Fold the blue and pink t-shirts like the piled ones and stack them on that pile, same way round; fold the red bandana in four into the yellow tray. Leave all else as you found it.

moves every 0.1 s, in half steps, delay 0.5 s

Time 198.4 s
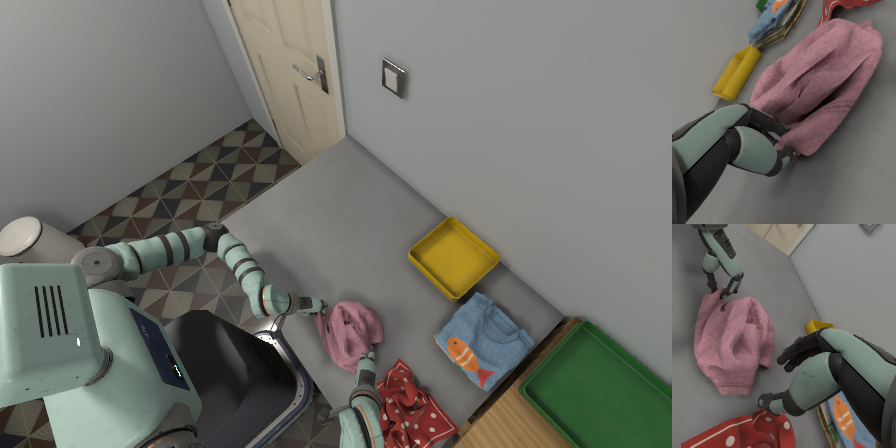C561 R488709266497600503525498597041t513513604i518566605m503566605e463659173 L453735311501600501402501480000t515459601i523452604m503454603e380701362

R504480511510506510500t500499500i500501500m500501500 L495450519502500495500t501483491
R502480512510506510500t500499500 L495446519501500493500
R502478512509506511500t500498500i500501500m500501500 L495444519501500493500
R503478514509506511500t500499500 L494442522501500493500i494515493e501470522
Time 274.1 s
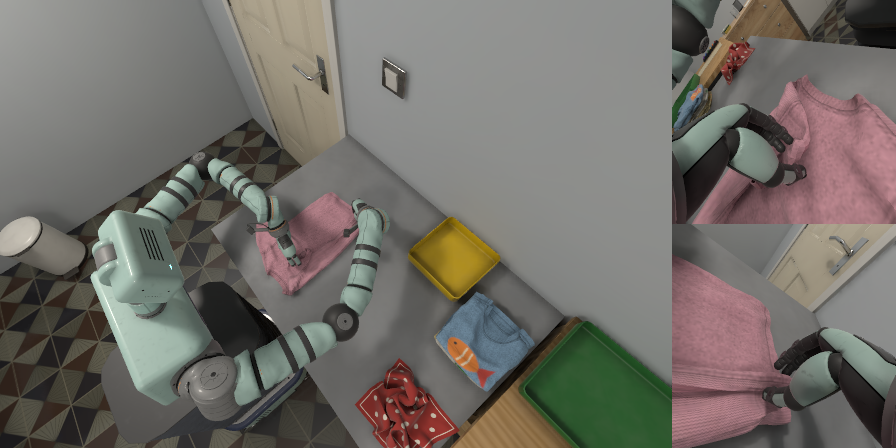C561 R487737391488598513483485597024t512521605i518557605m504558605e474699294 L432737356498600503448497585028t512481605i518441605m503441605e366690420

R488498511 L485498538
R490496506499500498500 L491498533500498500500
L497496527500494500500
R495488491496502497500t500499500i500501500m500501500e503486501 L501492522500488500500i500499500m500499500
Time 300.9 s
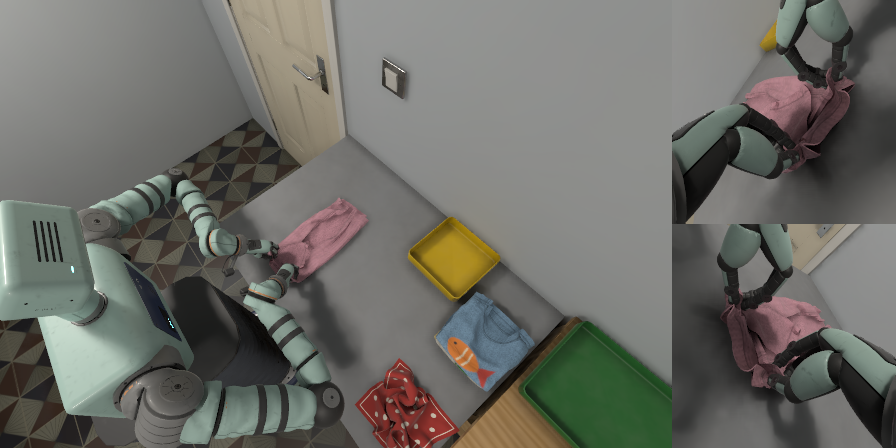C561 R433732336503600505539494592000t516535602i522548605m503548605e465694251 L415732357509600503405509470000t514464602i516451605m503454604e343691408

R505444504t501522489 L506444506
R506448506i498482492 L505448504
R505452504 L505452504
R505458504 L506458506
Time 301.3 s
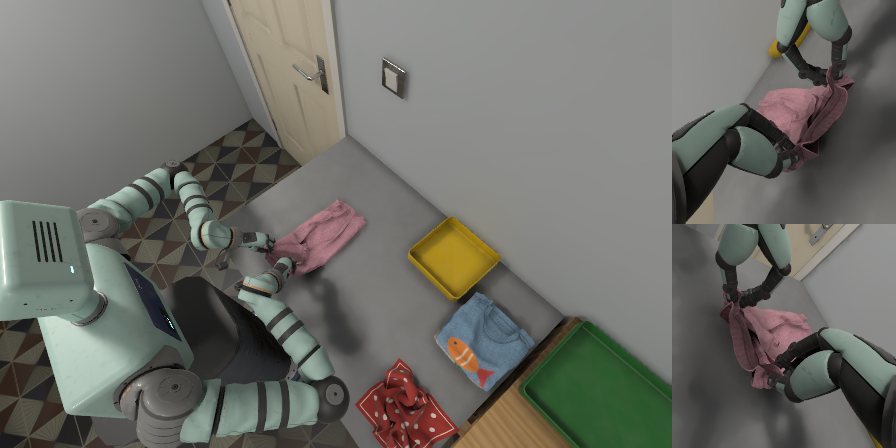C561 R434722337503600505539494592000t516535603i520548605m503548605e467689253 L415722357509600503405510470000t514464603i516451605m503454604e346686410

R505466504m500491496 L505466504
R502480503 L503480501
hold
Ri499481492
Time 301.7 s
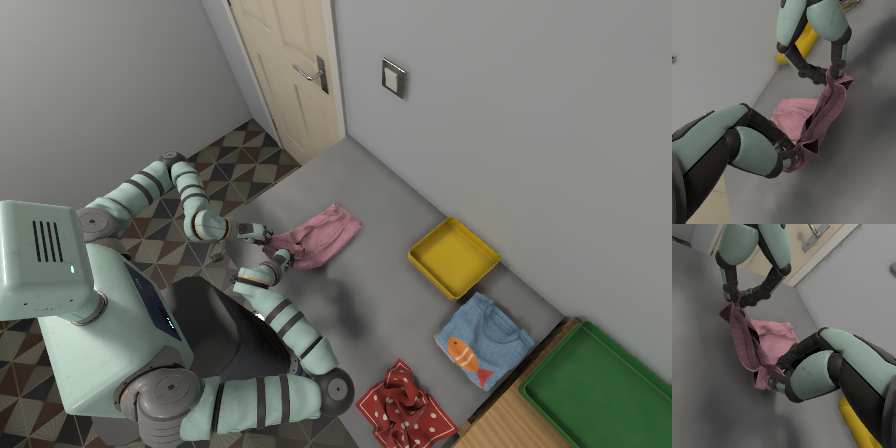C561 R435710338503600505539494592000t515535603i518548605m504548605e471681256 L417710359509600503405509470000t514464603i516451605m503454604e349679412

hold
hold
Rt503523488i502481491
Rm501492496
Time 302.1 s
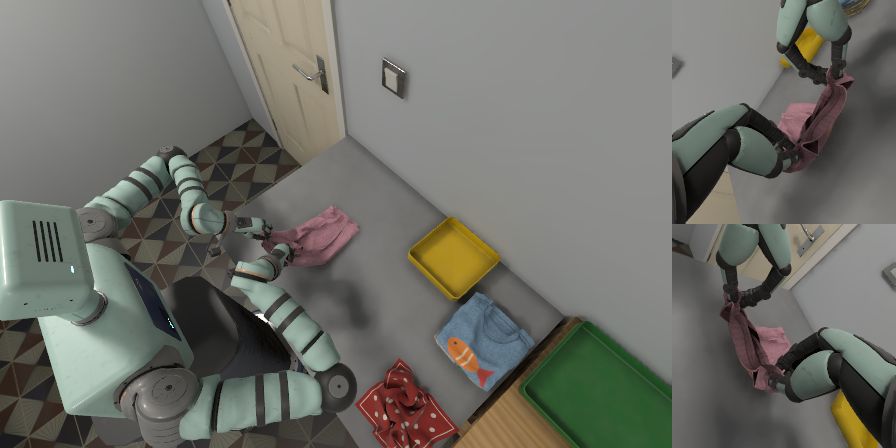C561 R436705339503600505539494592000t514535603i518548605m503547605e472676258 L418705360509600503405509470000t514464603i516451605m503454604e351673413

R499498498
L499498498
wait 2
R510496510 L511498512
R524496523 L525498525
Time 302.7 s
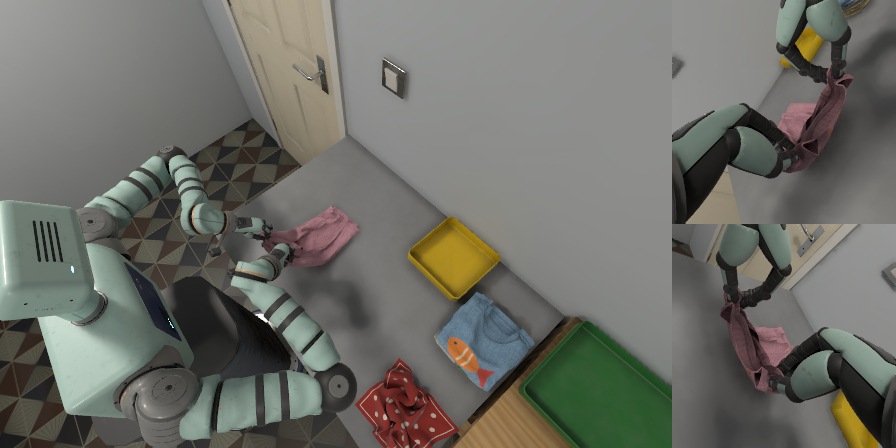C561 R436705339503600505539494592000t514535603i515548605m503546605e472676258 L418705360509600503405509470000t514464603i516451605m503454604e351673413

R534498532 L532496533
R540498535 L538496536
R543498540 L543498540
R547498543 L547498543
R550498545 L549498546
R554500548 L552500549
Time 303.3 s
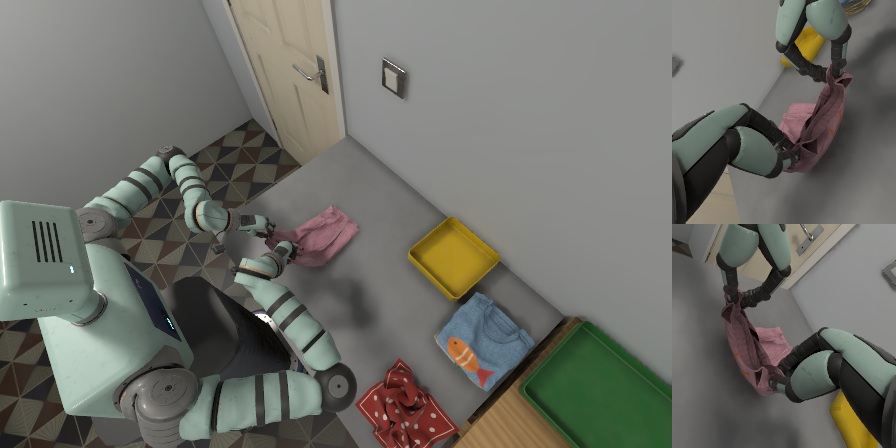C561 R440705343503600505539494592000t514535603i515548605m503546605e472676259 L422705363509600503405509470000t514464603i516451605m503454604e350673414

R555508550 L556508551
R558518550 L558518550
R557528549 L555530550
R553536546 L553536546
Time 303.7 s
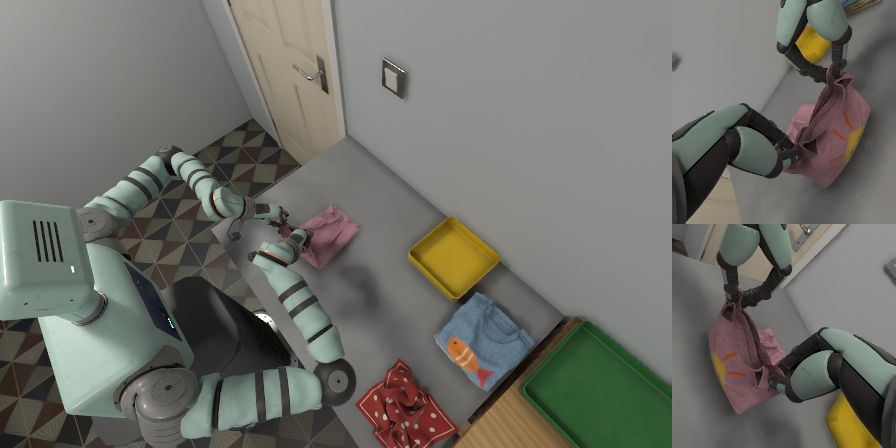C561 R451705352503600505539495592000t514535603i515548605m503546605e472676262 L432705373508600502405509470000t514464603i516451605m503454604e350673413

R548542542503500496500 L548542542503500496500
R543546536504500495500 L543546536506500494500
R535548531506500494500 L535550531506500494500
R531550526506500494500 L530550525506500494500
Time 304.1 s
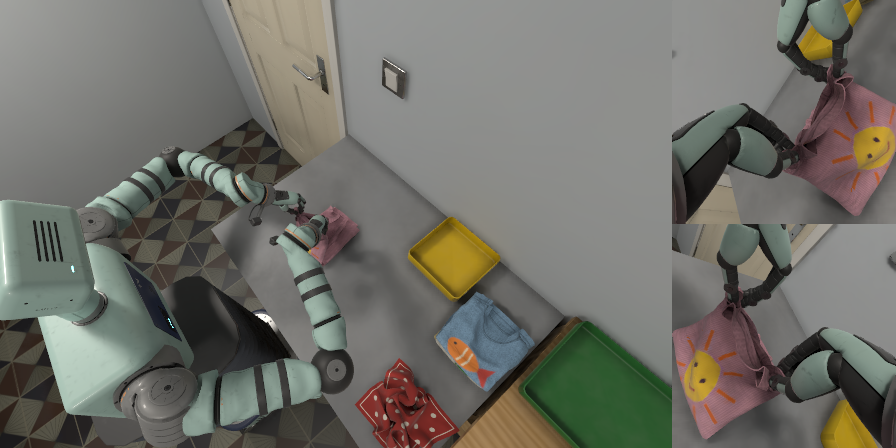C561 R463708363502600505539495592000t514535603i515548605m503546605e470678269 L445709384508600502405509470000t514464603i516451605m503454604e354675411

R523550521506500494500 L523548521506500494500
R518548515506500494500 L518548515504500495500
R513542511503500494500 L512544509504500495500
R508534507504500495500 L508534507504500495500
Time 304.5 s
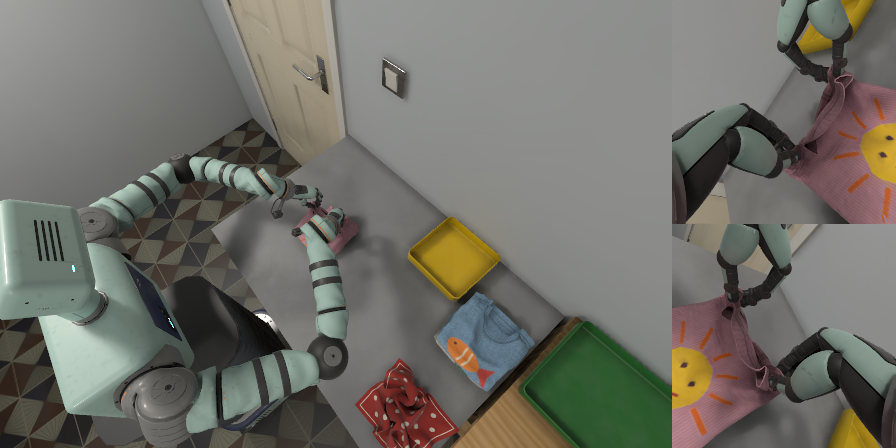C561 R474719372504600506539493592000t514535603i515548605m503546605e467682274 L456719393510599504405511470000t514464603i516451605m503454604e358681408

R504520503 L504518503
L500504500
hold
hold
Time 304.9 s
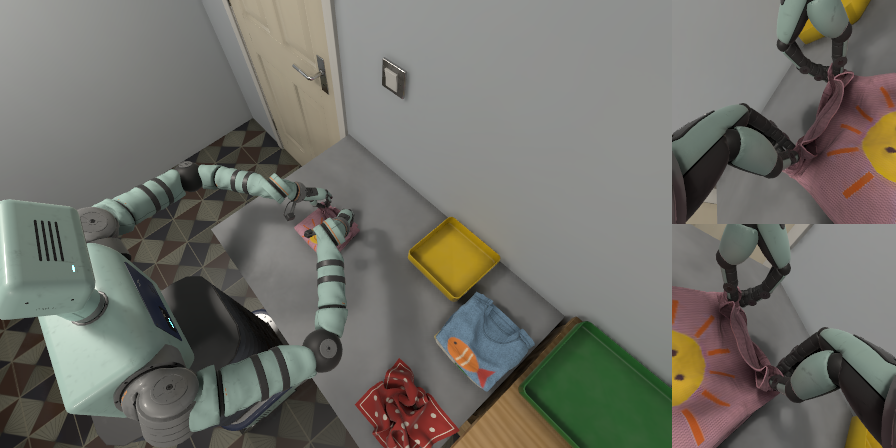C561 R479728377507599509538489592000t514535603i515548605m503546605e464686277 L461729398513599507405514471000t514464603i516451605m503454604e360685405

hold
hold
hold
hold
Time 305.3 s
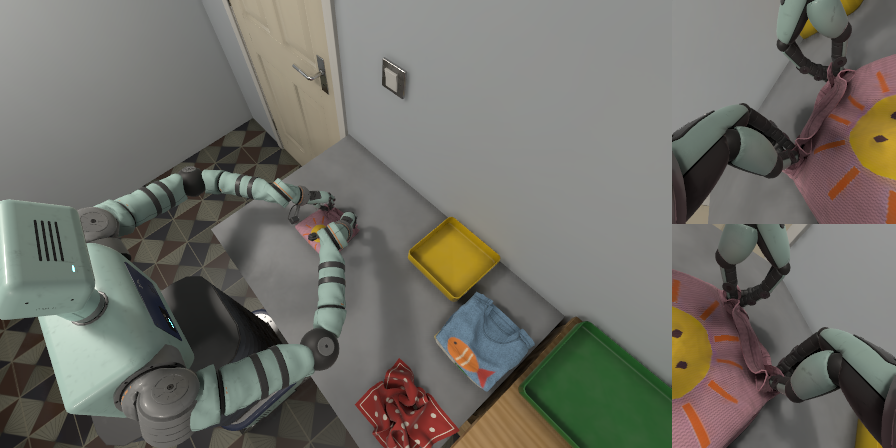C561 R481734378509599511538486591000t514535603i515548605m503546605e462688278 L462734399515598509406517471000t514464603i516451605m503454604e361687403

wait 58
R497496499501500497500 L499496498501500497500
R496494500503500496500t502518492i501485494m500494497 L499494498503500496500t501484493i501515494m501505498e501498502
R497494502504500495500t500505498i502494498m500499499 L499494498504500495500t500496499i502507498m501501500e501498502
R498496501504500495500t499495501i502501500m500503500 L500494500504500495500t499507502i502499500m500496501
R500496500504500495500t499491502i502505500m500506501 L502496499504500495500t498510502i500496500m500494501
R500496500504500495500t498493502i501503500m500504501 L502496499504500495500t497508501i500497500m500496500
R501496502504500495500t499490501i501506500m500506500 L503496501504500495500t498511500i500494500m500495500
R502496503504500495500t499494500i500502500m500502500 L503496501504500495500t498507500i500498500m500498500
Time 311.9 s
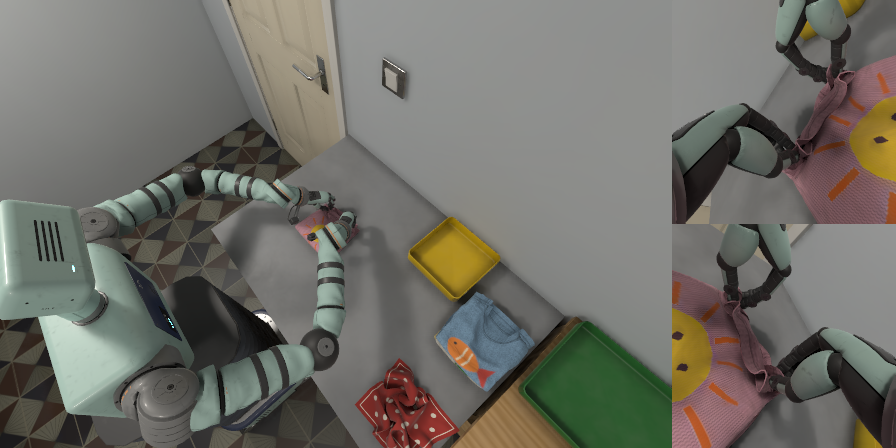C561 R481733378511599513538484591000t514535603i516548605m503547605e462689277 L462733399517598510406520472000t515464603i517451605m504453605e360687403

R502496503504500495500t500491500i500505500m500505500 L503496501504500495500t499510500i500495500m500495500
R502496503504500495500t500499500i500502500m500501500 L504498503504500495500t499507500i500497500m500497500
R502496503504500495500t500497500i500505500m500505500 L504498503504500495500t499508500i500495500m500495500
R504496503504500495500t500501500i500502500m500502500 L504496503504500495500m500497500
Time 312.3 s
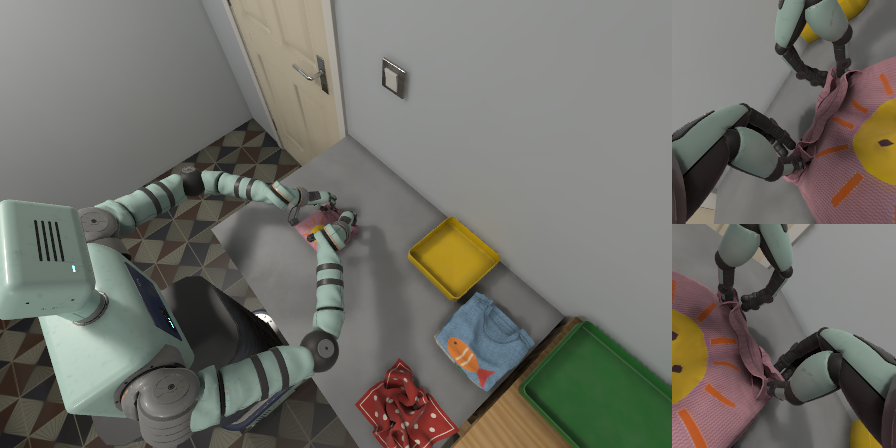C561 R481733379514598515537480591011t513528605i518551605m503552606e462690277 L463733399520597513407523472012t513472604i518449605m504448605e360688403

R507496505504500495500t500498500i500504500m500504500 L506496503504500495500t500505500i500497500m500497500
R509498509504500495500 L508498507504500495500t501502500
R511498512504500495500 L514498513504500495500
R518498515506500494500 L517498518506500494500t501499500
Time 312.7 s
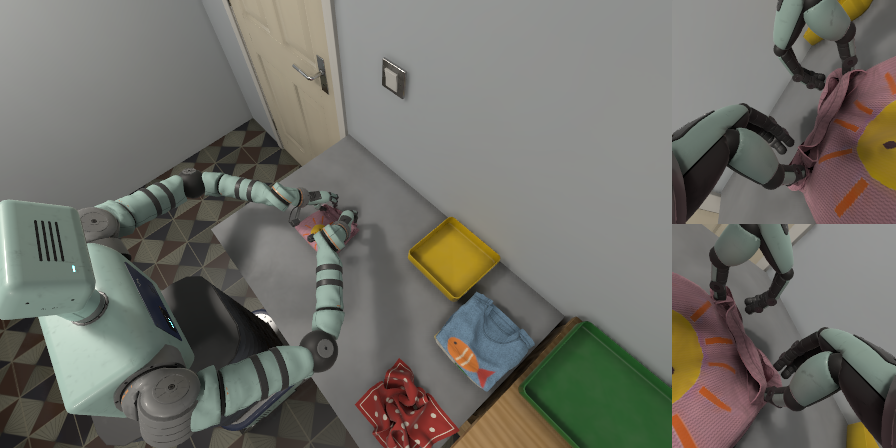C561 R482733380517597518537476590022t512521605i518555605m503555606e461691277 L464733400523596516408527473026t512482604i518444605m504444605e360689403

R520498519506500494500 L520498519506500494500t500498500
R522498520505500493500 L522498520506500494500t500497500
R522498520505500493500 L522498520506500494500t500496500
R521498521506500494500 L521498521505500493500
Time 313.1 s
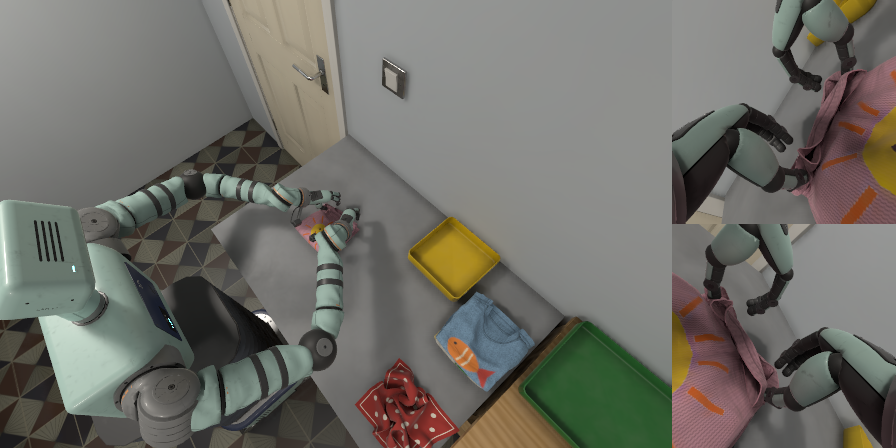C561 R484733382521596521536472589027t512520605i518559605m503559606e461691278 L467733402527595519409531474033t512486604i518441605m503441605e361690402

R523500521506500494500 L523498521505500493500
R523500521505500493500 L524500523508500493500
R522500520507500492500 L523502521508500493500
R519502517508500493500 L520500519505500493500
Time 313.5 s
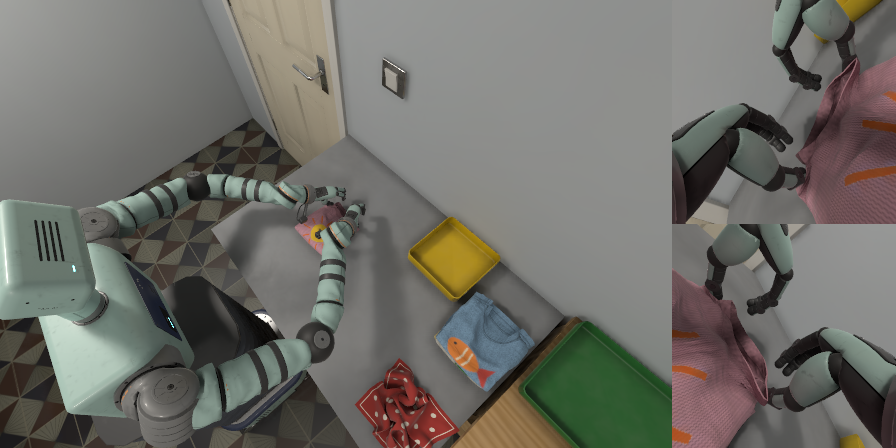C561 R490733387526593525534467588028t512519605i518560605m503560606e459690283 L472734407531592523410536475031t513483604i518440605m503440605e365690399

R512498509 L512496509503500494500
R505490502503502496500t500499500 L503492505503498496500
R500476496 L496478500
R500462491500500500500i500501500m500501500 L493462499501500502500i500499500m500499500e497478515
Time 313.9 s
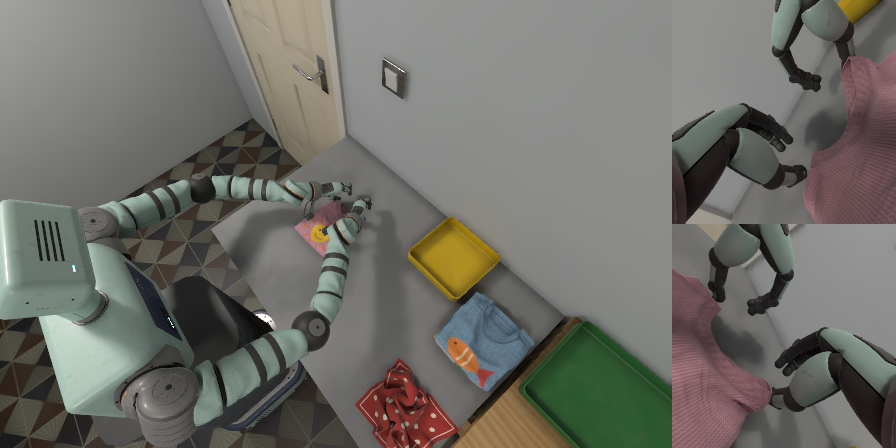C561 R495734392529591529532462587028t512519605i518560605m503560606e457689288 L477734412535590527412541477029t513482604i518440605m503440605e368689397

R501454490499500503500 L491454500499500503500e496470521
R499452489497500504500t500499500e520470491 L489452501t500501500e496470521
R497458490497500502500 L488458500497500502500e495476516
R495468491497500504500 L489468497496500505500i500499500m500499500
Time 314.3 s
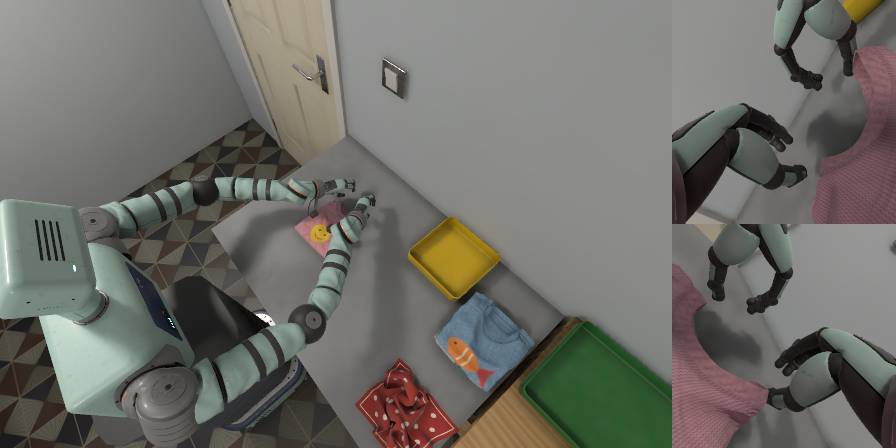C561 R498732394532589531532459585028t512519605i518560605m503560606e455688291 L480733414538588529413545477029t513482604i518440605m503440605e370689395

R490478487494500506500 L487476493496500505500
R484482484492500507500t500499500i500501500m500501500 L481482490494500506500
R476484477493500508500 L474486482493502508500
R472486470495500507500 L468486475493502508500t500501500
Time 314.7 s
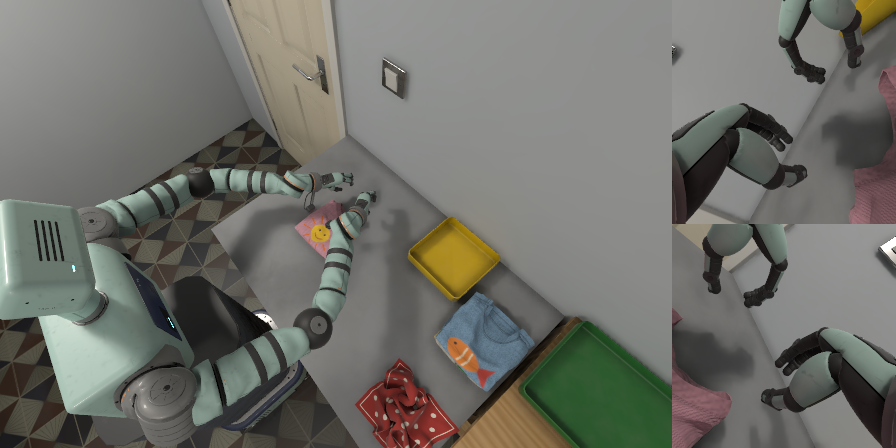C561 R498723392531590530532461586030t512518605i518561605m503561606e460683288 L478724415536589528413543477030t513482604i518440605m503439605e368684400

R466488464493500508500 L464488468493500508500
R462488460493500508500t501499500i500501500m500501500 L459488463493500508500i500499500m500499500
R455488456493500508500 L453488457492500507500
R451492452493500508500t500499500 L449490453492500507500t500501500i500499500
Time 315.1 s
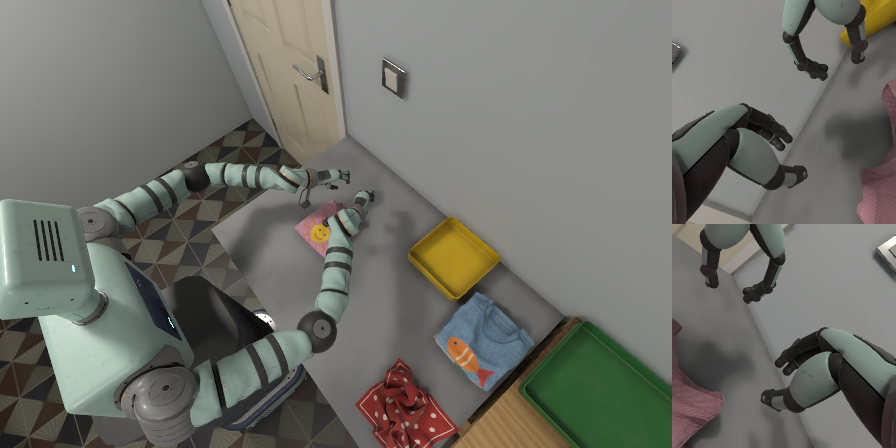C561 R495720389526593526534466588031t512518605i518561605m503561606e463681284 L474720413532592524411538476031t513482604i518439605m503439605e365681403

R446492448492498507500t500499500 L445492450493500508500e472498516
R442494445492498507500t500499500i500501500m500501500e513500461 L440494446493500508500t500501500i500499500m500499500e473498513
R437496441491500509500 L437496441493500508500e474502510
R440496442493500508500 L441496443493500508500
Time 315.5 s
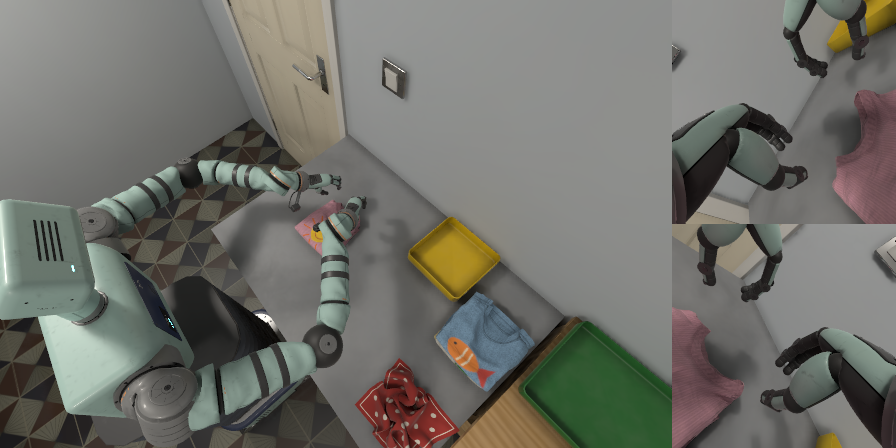C561 R488718382521595522536471589032t513517605i518562605m503562606e465682278 L467718406527594520409532474033t513483604i518438605m503438605e361681406

R462498464496500505500 L462498464494500506500
R486498487
hold
hold
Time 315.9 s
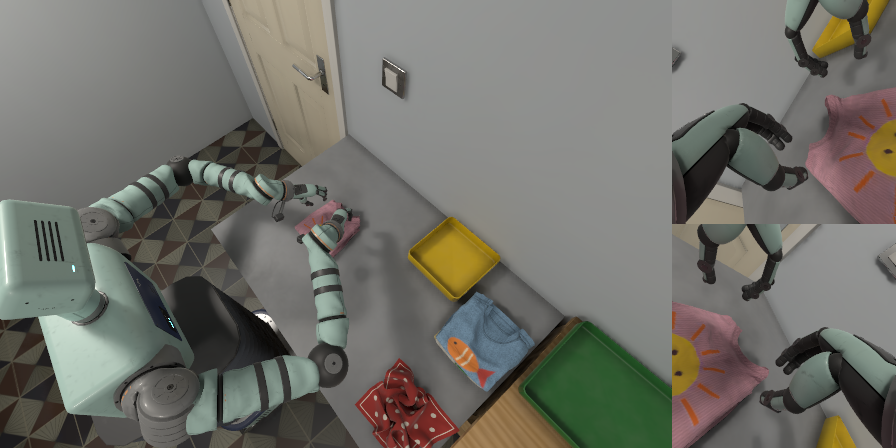C561 R476717370516597517537478590034t513516605i518563605m503563606e468684269 L454717395522596515407526473034t513484604i518437605m503437606e354681409

hold
L496496497
R497494499
R497494499
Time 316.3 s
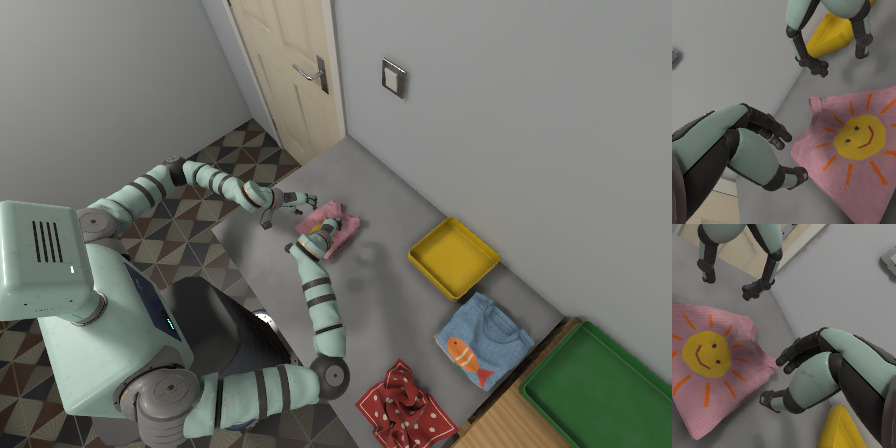C561 R469717364514598515537481591035t513516605i518563605m503563606e468685263 L448717389519597512407522472035t513484604i518437605m503437606e350682411

hold
hold
R505498502503496501500t500499500 L503498505499504498500t500501500
R514498504505490502500i500501500 L505498513500510496500t500502500i500499500m500499500
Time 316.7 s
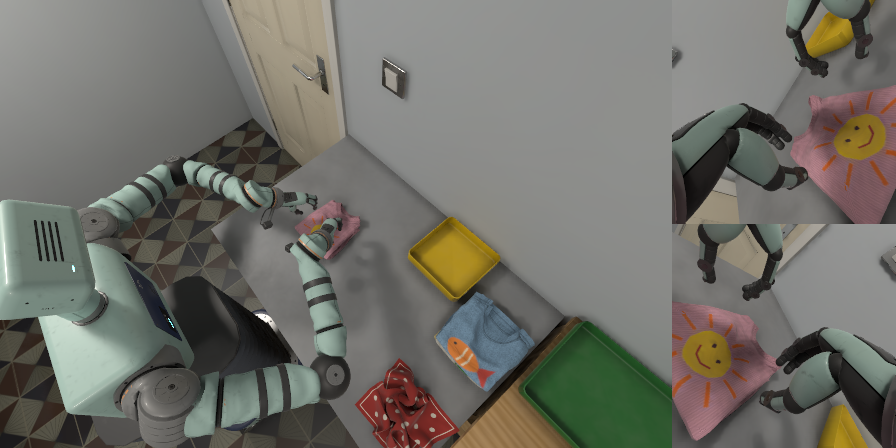C561 R469717364513598515537481591035t513516605i518563605m503563606e468684263 L447717389519597512407522472035t513484604i518437605m503437606e350682411

R519498505507486501500 L506498519499514494500
R522498506507484501500t500499500m500501500 L507498521498518492500t500502500i500498500m500498500
R523500508508482502500t500499500 L509500520498520492500
R522502511510480501500t500498500i500501500m500502500 L509502520500520491500t500502500i500498500m500498500
R522504511512478500500 L510504522499522489500
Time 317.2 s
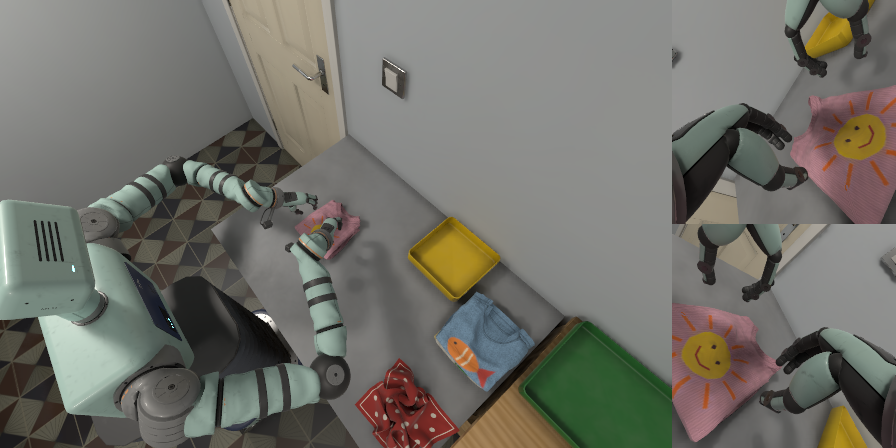C561 R470717365513598516535480591035t513516605i518563605m503563606e469684263 L448718390520597511406522474035t513484604i518437605m503437606e349682411

R521506509512476500500t500498500i500502500 L508506523497524490500t500503500i500498500m500498500
R518510508512476500500 L509508520497526490500
R517510509513476502500m501501500 L509510516499526489500i500498500m500498499
R516514507513476502500 L507512512498526488500i500498500
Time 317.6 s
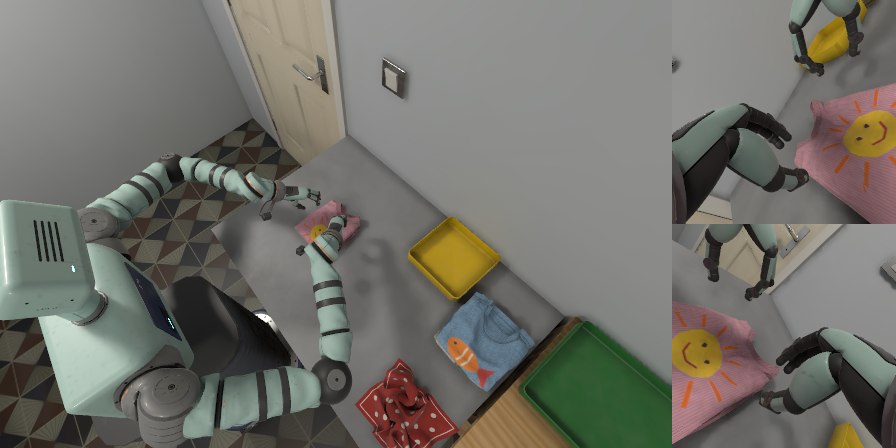C561 R475717367509597523524476594037t512515605i518564605m503564606e470683261 L450718394527596507405527487039t512486604i518435605m503435606e346680413

R515514506513476499500t500499500i500501500m500502500 L506516510497526490500t500502500i500498500m500498500
R509516504512478500500 L505514513499522489500i500498500
R504516503512478500500m500500499 L506510510499518489500i500499500
R501516502511478499500t500499500i500501500m500501500 L501514502498520492500t501502500i500498500m500498500
